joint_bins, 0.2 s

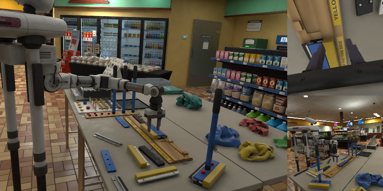R joints -8 83 89 89 97 91 31, 689 -336 90, 0 1 -100, -93 37 1, 47. Torso joints 675. Base. Camera -286 -1088 583, 73 64 -24, 66 -74 6

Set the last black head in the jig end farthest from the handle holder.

140 128 129 138 128 128 104 110 128 128 128 128
